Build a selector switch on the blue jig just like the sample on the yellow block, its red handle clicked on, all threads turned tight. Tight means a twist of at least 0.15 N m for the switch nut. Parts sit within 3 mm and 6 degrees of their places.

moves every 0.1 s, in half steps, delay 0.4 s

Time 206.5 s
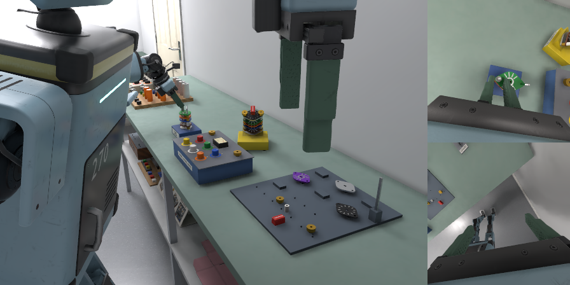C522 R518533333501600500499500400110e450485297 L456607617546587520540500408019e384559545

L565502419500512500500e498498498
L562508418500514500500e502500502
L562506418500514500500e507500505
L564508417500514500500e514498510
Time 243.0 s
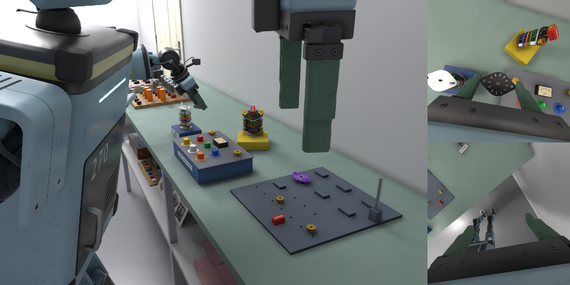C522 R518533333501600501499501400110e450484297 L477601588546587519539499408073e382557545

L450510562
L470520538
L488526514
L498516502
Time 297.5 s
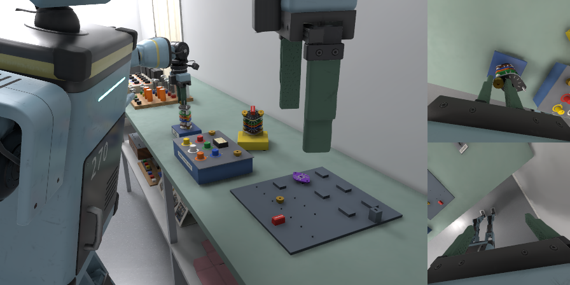C522 R518533333501600500499500400110e450484297 L459608618500600500565500424025e412549557

L498500500500394502500
L500500500498392500500
L500500500498392500500
L500500500498392500500e502504502
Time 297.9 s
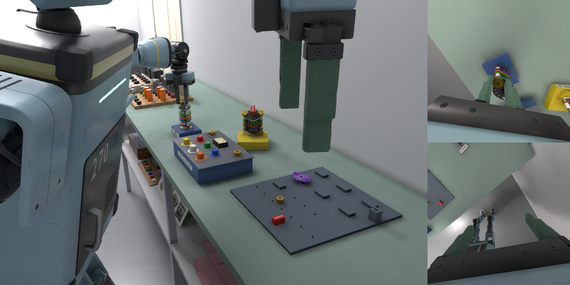C522 R518533333501600500499500400110e450484297 L459608618500600500600500496025e412550557

L500500500500392500500
L500500500500392500500
L498500500498394502500e504502501
L500500500498394500500
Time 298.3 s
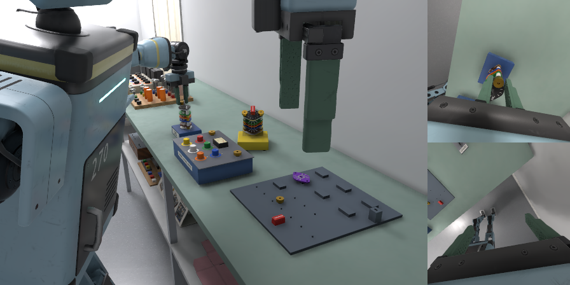C522 R518533333501600501499501400110e450484297 L459608618500600500571500571025e412550557

L502500500498392500500
L500500500498394500500e500504498
L500500500500430500500
L500500500500474500500
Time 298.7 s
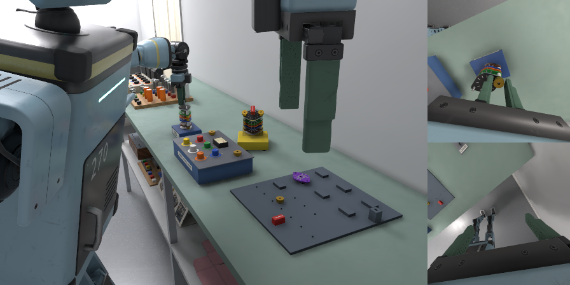C522 R518533333501600500499500400110e450484297 L459608618500600500497500600025e412550557

hold
L500500500500500500487
hold
hold
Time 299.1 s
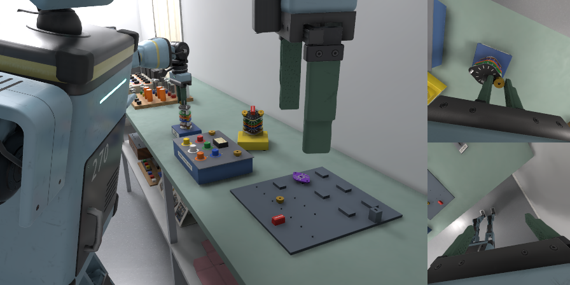C522 R518533333501600500499500400110e450485297 L459608618500600500447500585025e412550557

hold
hold
hold
L500500498500546500500
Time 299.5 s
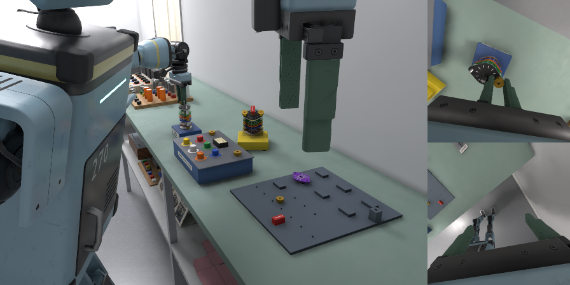C522 R518533333501600500499500400110e450485297 L459608618500600500447500585020e412550557

L500500498500592500500
L500500498500606500500e500502500
L500500500502608500500
L500500500502608500500
L500500500502608500500e498502498
L500502500502608500500
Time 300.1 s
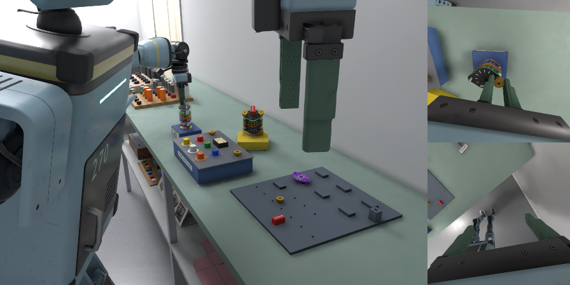C522 R518533333501600500499500400110e450484297 L459608618500600500498500600020e412550557

L500502500502608500500
L500502500502606498500e496500499
L502502500502608498500
L502502500502608498500
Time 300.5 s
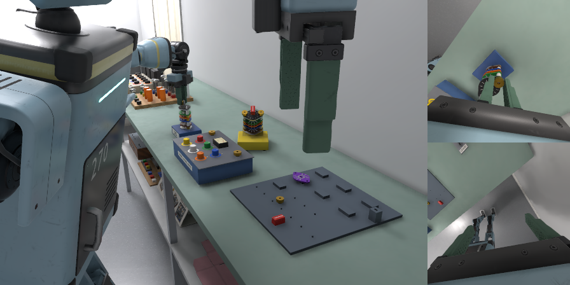C522 R518533333501600500499500400110e450484297 L459608618500600500572500569020e412550557

L502502500502608498500e498504500
L502502500502608498500
L502502500502608498500
L502502500502608500500e500500502
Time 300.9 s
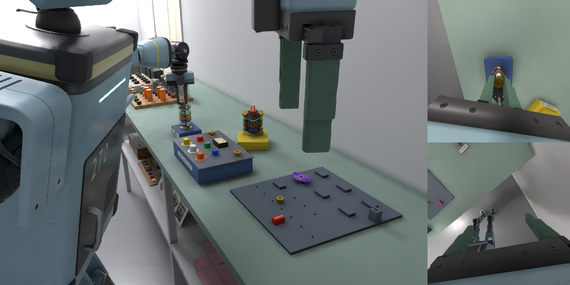C522 R518533333501600500499500400110e450484297 L458608618500600500600500494020e412549557

L502502500500608500500
L502502500500608498500
L502502500500608498500e500506498
L504502499502608498500
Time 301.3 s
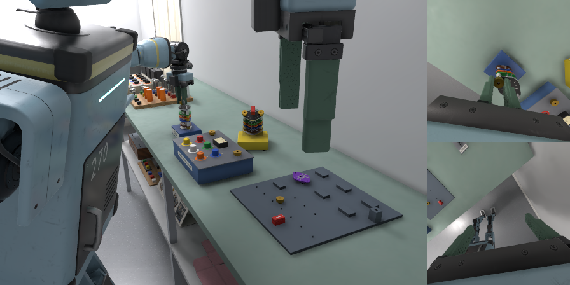C522 R518533333501600501499501400110e450484297 L458608618500600500563500423020e412549557

L504502499502608498500
L504502499500608500500
L502502500502608500500e500500502
L504502499502608498500
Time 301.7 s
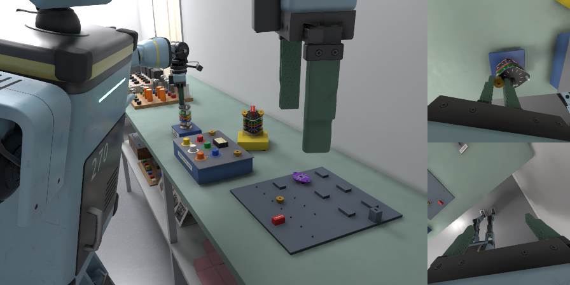C522 R518533333500600500499500400110e450485297 L458608618500600500487500401020e412550557

L504502497500608498500e500504500
L502502498500608500500
L502502498502608500500
L502502498502608498500e498502502
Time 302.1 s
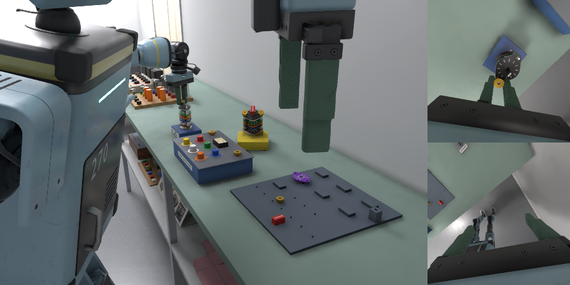C522 R518532333501600501499501400110e450484297 L458608618500600500418500443020e412549557

L502502498500600498500
L502502498500562500500
L502502498500522500500
hold
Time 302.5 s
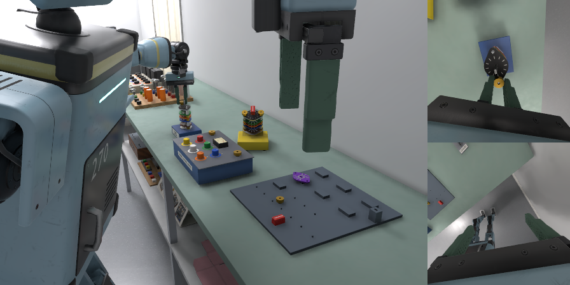C522 R518533333501600500499500400110e450484297 L458608618500600500402500521020e412549557

hold
L500500500500500500500
hold
hold
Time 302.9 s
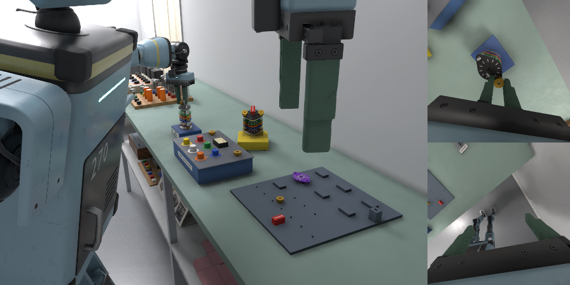C522 R518533333501600500499500400110e450484297 L459608618500600500412500547020e412549557

hold
L500500500500500500510
L500500500500500500505
L500500500500496500500
L502500500500462500500
L502502498498418500500
L500502498498398500500e500502500
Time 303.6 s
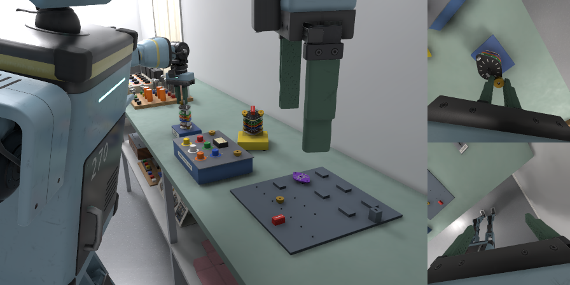C522 R518533333501600500499500400110e450484297 L459608618500600500412500548030e412549557

L500500500500394500500
L500500500500392500500
L500500500498392500500e500504498
L500500500498392500500
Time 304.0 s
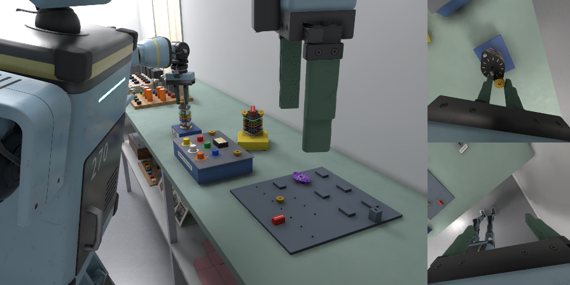C522 R518533333501600500499500400110e450484297 L459608618500600500400500508025e412549557

L500500500500392500500
L500500500500392500500
L500500500498392500500e500504498
L500500500498392500500
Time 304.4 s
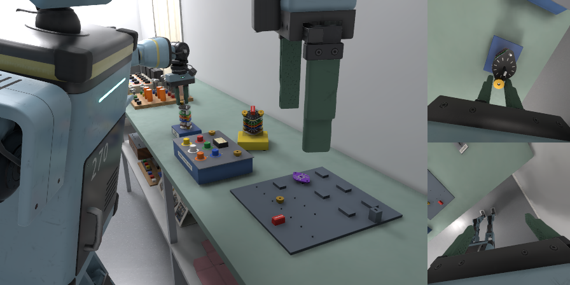C522 R518533333501600500499500400110e450485297 L459608618500600500426500433025e412549557

L500500500500394500500
L500500500500394500500e496502499
L500500500498392500500
L500500500498392500500
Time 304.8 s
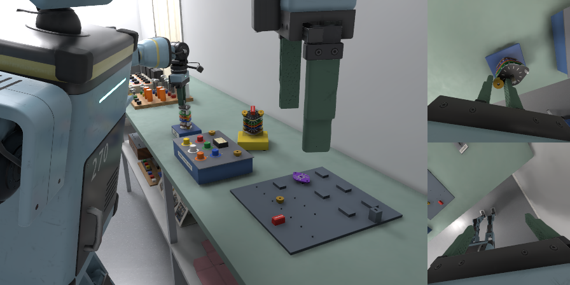C522 R518533333501600500499500400110e450485297 L459608618500600500499500400025e412549557

L500500500498392502500e500502498
L500500500498392500500
L500500500500392500500
L500500500500394502500e498502498
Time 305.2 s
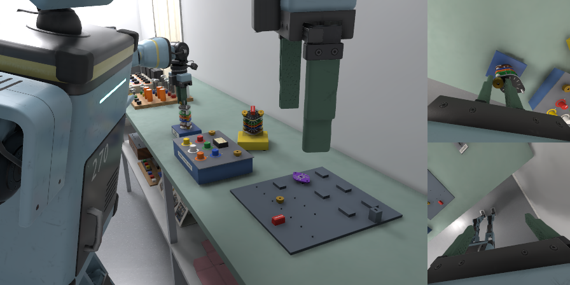C522 R518533333501600500499500400110e450485297 L459608618500600500573500431025e412549557

L500500500498394500500
L500500500498392500500
L500500500498392500500e500502500
L502500500500392500500
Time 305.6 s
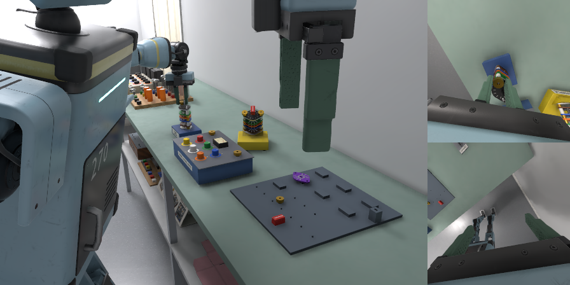C522 R518533333501600500499500400110e450484297 L459608618500600500600500507025e412549557

L500500500500392500500
L498500500498394500500e502506502
L500500500498392500500
L500500500498392500500
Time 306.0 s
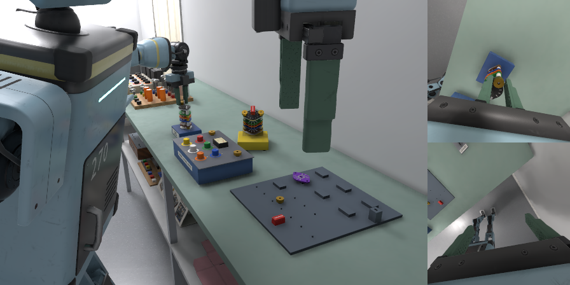C522 R518532333501600500499501400110e450484297 L459608618501600500563500578025e412549557

L500500500498396500500
L500500500498430500500
L500500500500472500500e500508500
hold
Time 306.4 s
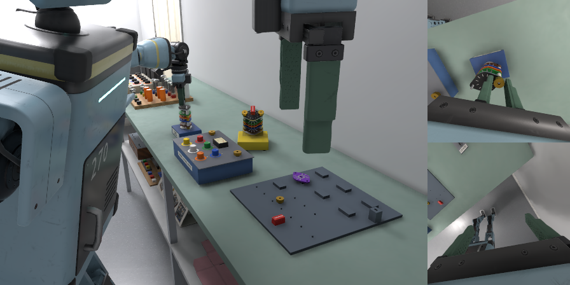C522 R518533333501600500499500400110e450484297 L459608618500600500486500599025e412549557

L500500500500500500487
hold
hold
hold
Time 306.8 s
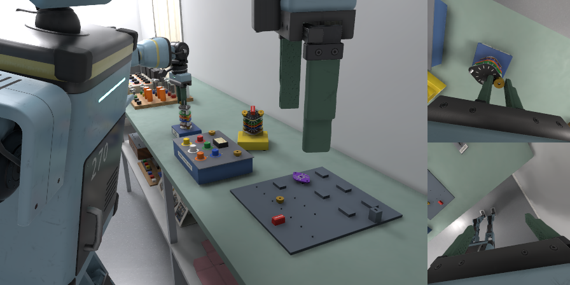C522 R518533333501600500499500400110e450485297 L459608618500600500446500584025e412550557

hold
hold
L502500498500544500500
L502500498500586500500
L502500500502598500500
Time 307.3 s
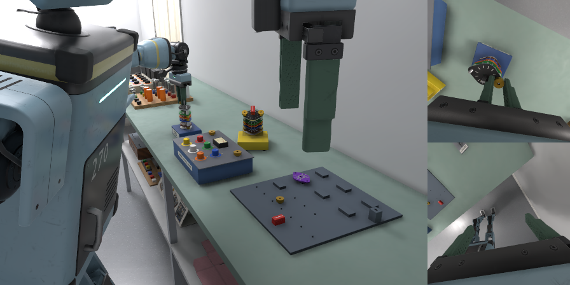C522 R518533333501600500499500400110e450484297 L459608618500600500446500584020e412550557

L502500500502600500500e498502498
L502500500502602500500
L502500500502600500500
L502500500502600500500e498502498
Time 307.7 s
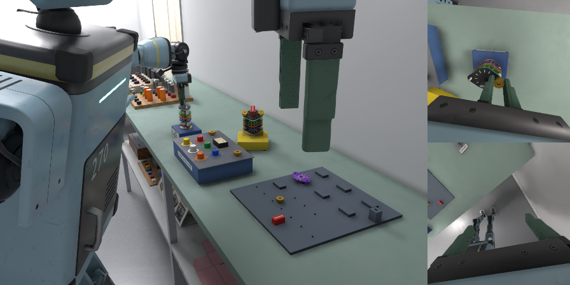C522 R518533333501600500499500400110e450484297 L459608618500600500494500600020e412549557

L502500500502600500500
L502500500502600498500
L502500500502600498500e498502500
L502500500502600498500
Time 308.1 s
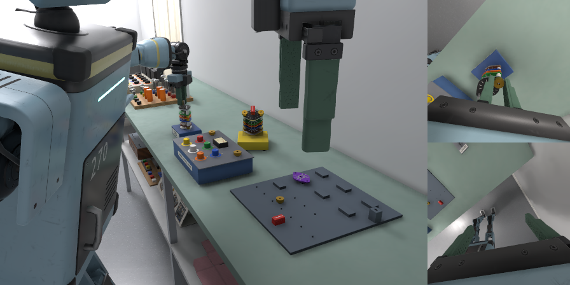C522 R518533333501600500499500400110e450484297 L459608618500600500565500576020e412549557

L502500500502600498500
L502500500502600498500e496502499
L502500500502600498500
L502500500500598498500
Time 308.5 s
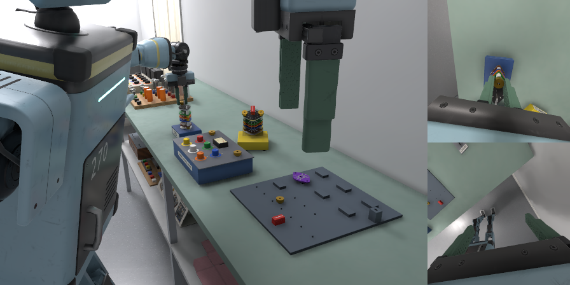C522 R518533333501600500499500400110e450484297 L458608618500600500599500510020e412549557

L502500500500598498500e500504498
L502500500502600498500
L502500500502600498500
L502500500500600500500
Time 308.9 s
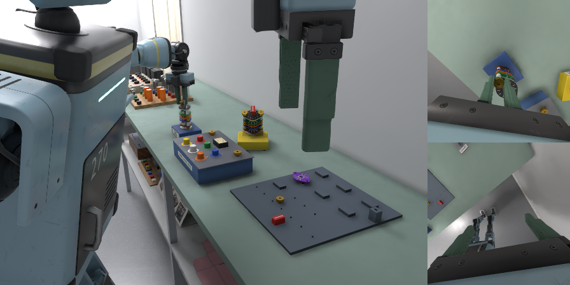C522 R518533333501600500499500400110e450484297 L458608618500600500579500439020e412549557

L502498500500600500500e502504500
L502498500502600500500
L502498500502600498500
L502498500500600498500
